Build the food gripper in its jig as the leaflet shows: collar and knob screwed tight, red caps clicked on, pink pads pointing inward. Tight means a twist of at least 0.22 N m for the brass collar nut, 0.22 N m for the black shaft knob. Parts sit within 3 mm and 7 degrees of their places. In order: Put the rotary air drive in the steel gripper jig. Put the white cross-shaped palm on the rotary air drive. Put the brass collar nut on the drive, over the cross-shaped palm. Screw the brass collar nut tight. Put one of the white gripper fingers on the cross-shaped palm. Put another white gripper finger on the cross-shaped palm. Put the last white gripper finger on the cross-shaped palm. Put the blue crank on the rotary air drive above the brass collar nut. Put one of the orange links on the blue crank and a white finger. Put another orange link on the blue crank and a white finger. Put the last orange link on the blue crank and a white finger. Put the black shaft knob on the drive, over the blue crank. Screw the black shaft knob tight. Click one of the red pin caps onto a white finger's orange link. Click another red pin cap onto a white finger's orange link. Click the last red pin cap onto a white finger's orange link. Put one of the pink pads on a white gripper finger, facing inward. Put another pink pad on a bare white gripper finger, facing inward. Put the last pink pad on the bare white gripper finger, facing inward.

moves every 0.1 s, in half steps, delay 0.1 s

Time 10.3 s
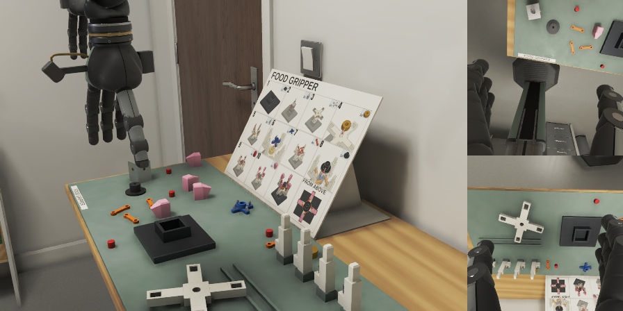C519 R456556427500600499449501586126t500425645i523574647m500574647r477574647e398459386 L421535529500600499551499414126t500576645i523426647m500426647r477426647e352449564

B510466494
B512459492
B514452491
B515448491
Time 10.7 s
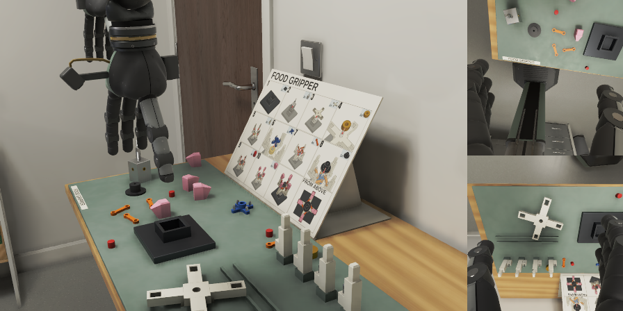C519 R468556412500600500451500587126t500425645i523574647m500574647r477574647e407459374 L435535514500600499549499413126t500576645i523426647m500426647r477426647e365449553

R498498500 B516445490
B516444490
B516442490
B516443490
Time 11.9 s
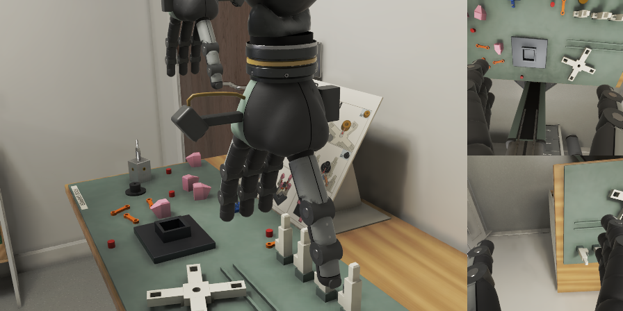C519 R508556354500600500458500591126t500425645i523574647m500574647r477574647e446459320 L483536458500600500542500409126t500576645i523426647m500426647r477426647e417449502

hold
hold
hold
hold
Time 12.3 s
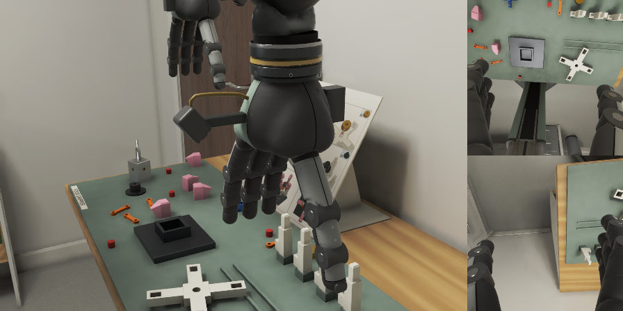C519 R508556353500600500458500591126t500425645i523574647m500574647r477574647e447459317 L483535457500600499542499409126t500576645i523426647m500426647r477426647e419449500

hold
hold
hold
hold
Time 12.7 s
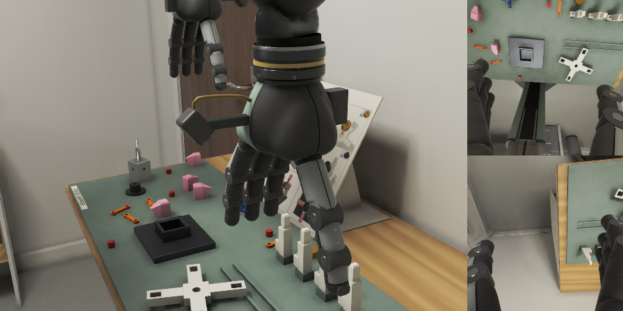C519 R509557353500600500458500591126t500425645i523574647m500574647r477574647e447459317 L484536457500600500542500409126t500576645i523426647m500426647r477426647e419449499

hold
hold
E509503
E533511
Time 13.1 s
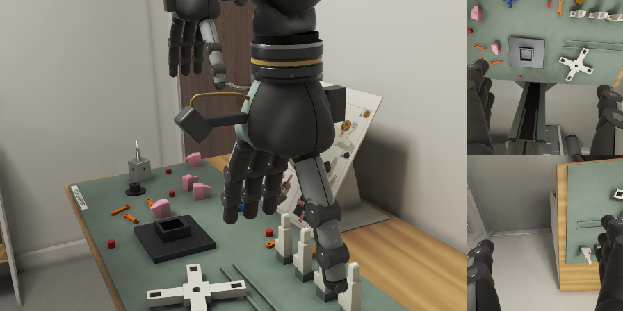C519 R509556353500600500458500591126t500425645i523574647m500574647r477574647e447459317 L484535457500600499542500409126t500576645i523426647m500426647r477426647e419449499

E565522
E590530
E597533
E583528
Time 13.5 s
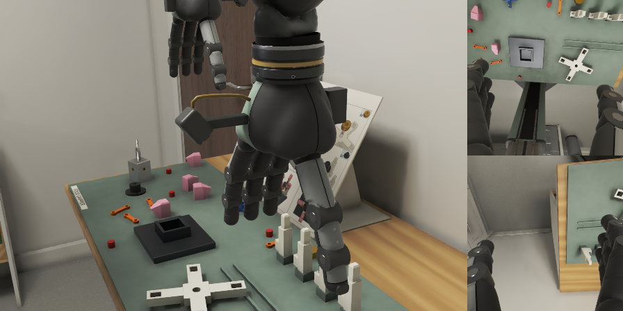C519 R509556353500600500458500591126t500425645i523574647m500574647r477574647e447459317 L484535457500600499542500409126t500576645i523426647m500426647r477426647e419449499

E553518
hold
hold
hold
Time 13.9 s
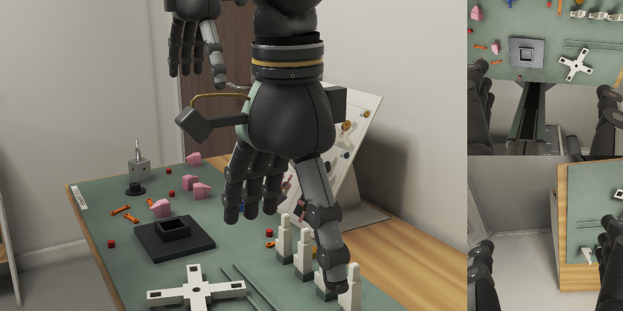C519 R509556353500600500458500591126t500425645i523574647m500574647r477574647e447459317 L484535457500600499542500409126t500576645i523426647m500426647r477426647e419449499

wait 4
Li500495498r500495498
Li500485492r500485492
Li500483491r500483491
Li500477486r500477486
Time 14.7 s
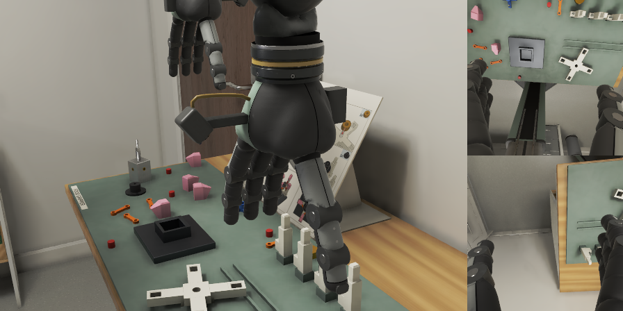C519 R509556353500600500458500591126t500425645i523574647m500574647r477574647e447459317 L484535457500600499542500409126t500576645i523422645m500426647r477422645e419449499

hold
Li500489491r500489491
hold
Li500496497r500497497
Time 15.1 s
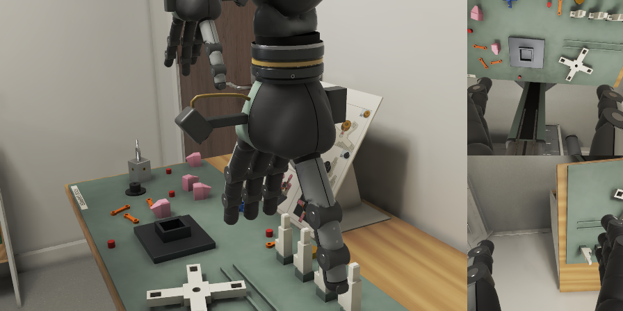C519 R509556353500600500458500591126t500425645i523574647m500574647r477574647e447459317 L484535457500600499542500409126t500576645i523400632m500426647r477400632e419449499

hold
Ri500506498r500506498
Ri500516492r500516492 Li500499499
Ri500517491r500517491
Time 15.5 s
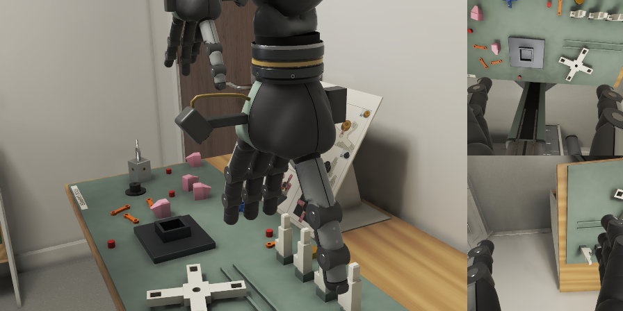C519 R509556353500600500458500591126t500425645i523575646m500574647r477575646e447459317 L484535457500600499542500409126t500576645i523398629m500426647r477401632e419449499

Ri500523485r500523485
Ri500517488r500517488
Lr500496496
hold
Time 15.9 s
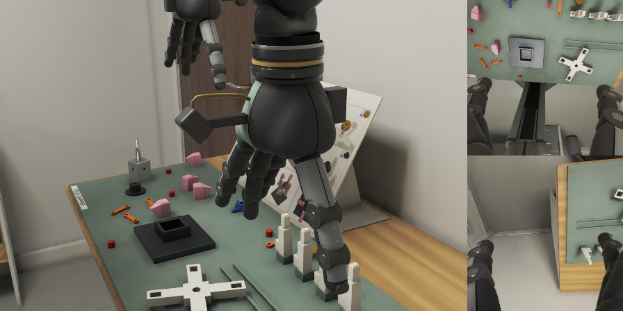C519 R509556353500600500458500591126t500424645i523598633m500574647r477598633e447459317 L484535457500600499542500409126t500576645i523398629m500426647r477401632e419449499

hold
Rt500502500m500498500 L486508520500498500500t500498500m500502500r500497497
Rt500506500m500495500 L474520541500496500500t500495500m500506500
Rt500509500m500492500 L462534566500492500500t500491500m500509500
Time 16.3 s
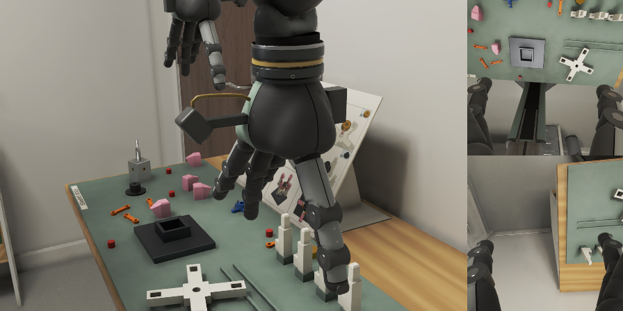C519 R509556353500600500458500591126t500425645i523602630m500573647r477602630e447459317 L483536458500600500542500409126t500575645i523398629m500426647r477401632e419449501

Rt500510500m500490500 L453542586500490500500t500490500m500510500
Rt500510500m500489500 L446548596500490500500t500490500m500510500
Rt500509500m500489500 L443550597500490500500t500491500m500511500
Rt500507499m500489499 L447550594500490500500t500493500m500511500
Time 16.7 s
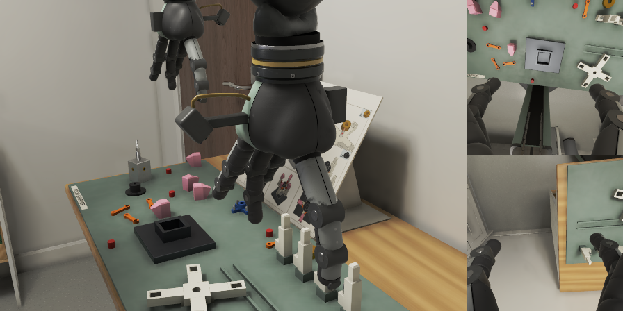C519 R509556353500600500458500591109t500435645i523602630m500562647r477602630e447459317 L474545476500600499549500413109t500565645i523398629m500438647r477401633e413452519

Rt500506499m500489499 L447550594502490501500t500494500m500511500e460520572
Rt500506500m500489500 L445550593502490501500t500494499m500511500e456520565
Rt500507500m500495500 L447548594500490500500t500493499m500511500e452524564
Rt500508500m500494500 L445550598500490500500t500492499m500511500e452538570
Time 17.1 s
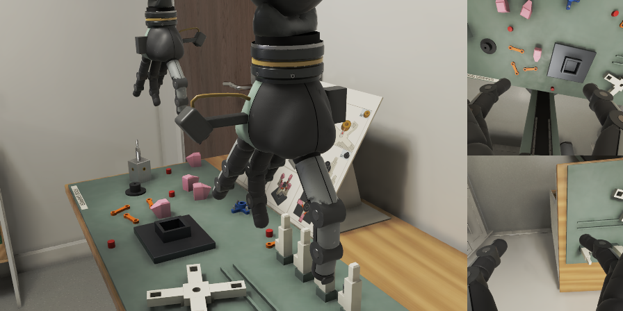C519 R509556353500600500458500591088t500443645i523602630m500549646r477602630e447459317 L463557497500600500555500417089t500557646i523398629m500451647r477401633e404456536

Rt500509500m500495500 L444548595502490501500t500492500m500510500e452554575
Rt500509500 L444550595502490501500t500491500m500505500e448570577
Rt500501500m500494500 L446550596502490501500t500491500m500504500e442566568
Rt500512499i500498502m500476496r500498502 L446550596502490501500t500491500e437552554
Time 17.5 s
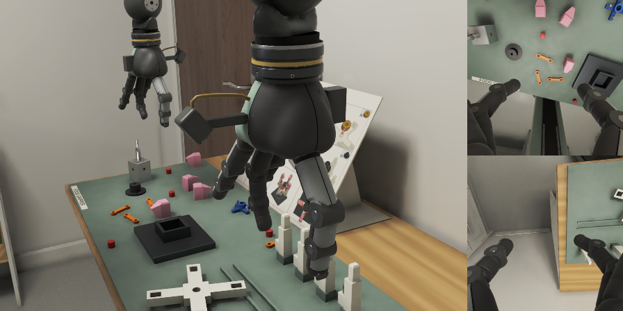C519 R509556353500600500458500591074t500451645i523602630m500543646r477602630e447459317 L452568518500600499561499421069t500549645i523398629m500462647r477401633e391468553

Rt500499500i500500499m500500501r500500499 L445550593502490501500t500491500
Rt500502500m500505501 L445550593500488500500t500494500i500502501m500514498r500497497e433560544
Rt500503500i500502498m500510502r500502498 L450546587501490498500t500500499i500500499m500501500r500496496
Rt500501500i500504496m500506500r500504496 L460540567503492499500t500498500i500499499
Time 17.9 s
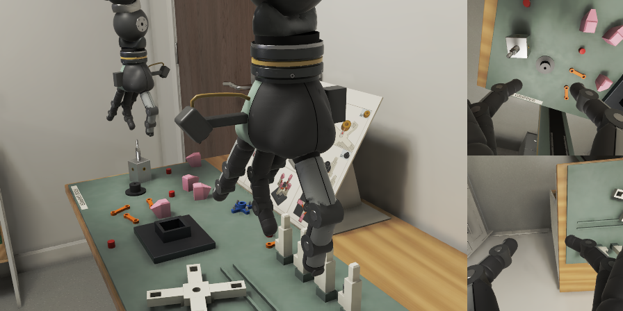C519 R509556353500600500458500591064t500455645i523600632m500536647r477600632e447459317 L440579539500600499568499427057t500540645i523398630m500466647r477401633e376480564

Ri500504496r500504496 L472530545t500498500r500498498
Ri500504496r500504496 L488514521502498501500i500499500
hold
Lm500499500r500495495
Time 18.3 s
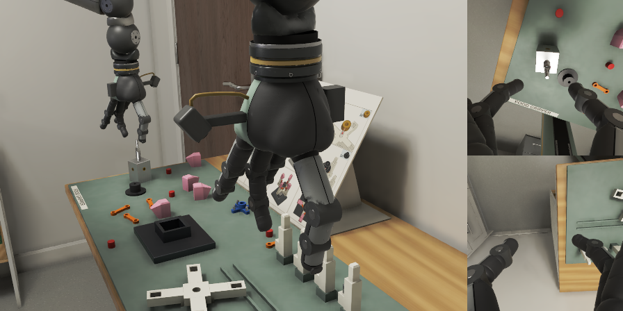C519 R509556353500600500458500591067t500456645i523599632m500542647r477599632e447459317 L434586550500600500571500429055t500538645i523397628m500465647r477403634e369486567

hold
hold
hold
R496496500
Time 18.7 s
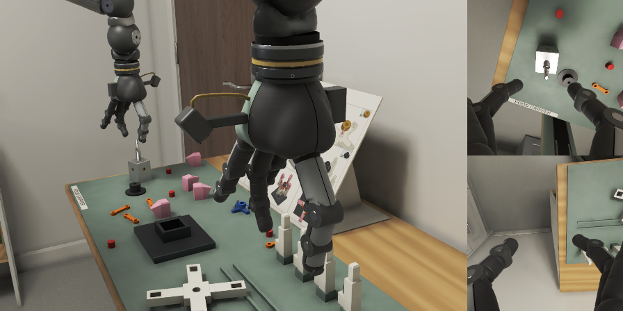C519 R509556353500600500458500591068t500456645i523600632m500542647r477600632e447459317 L435586550500600500571500429055t500538645i523397629m500464647r477403634e369486567

R494496499 L496498498
hold
hold
R498498499 L497498501
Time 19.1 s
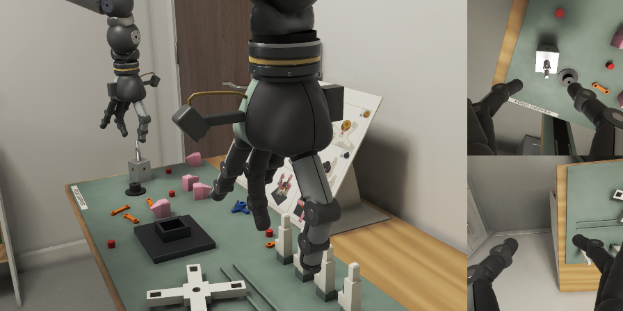C519 R508556353500600500458500591068t500456645i523600632m500542647r477600632e447459317 L434586550500600500571500429055t500538645i523397629m500464647r477402633e369486567

hold
L501508503
L506526505e514524504
L506538505500502500500e514534507
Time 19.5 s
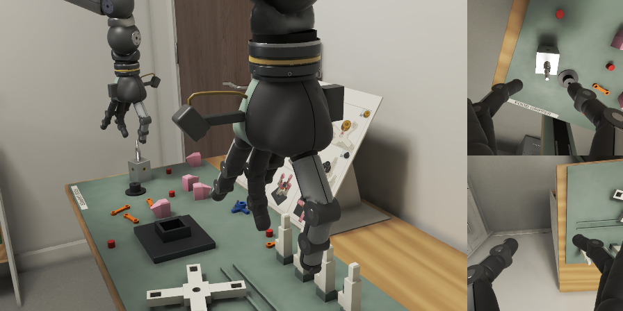C519 R508556353500600500458500591068t500456645i523600632m500542647r477600632e447459317 L435587550500600500571500429055t500538645i523397629m500464647r477402633e369487567

L503538504e514524504
L499536502e513518501
L498536499e506530505
L496536498
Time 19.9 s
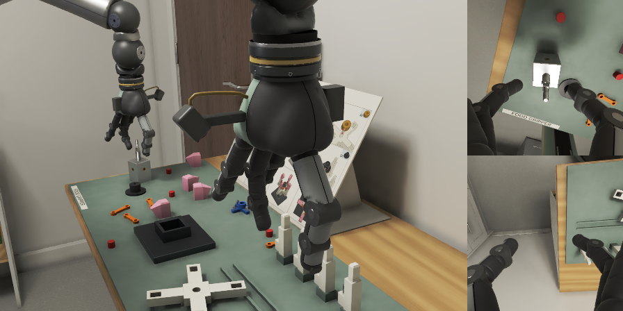C519 R508556353500600500458500591068t500456645i523600632m500542647r477600632e447459317 L436596551500600500570500429055t500538645i523397629m500464647r477402633e372492568

L496536498
L498534499
L498530499e505528503
L498522499e497528505
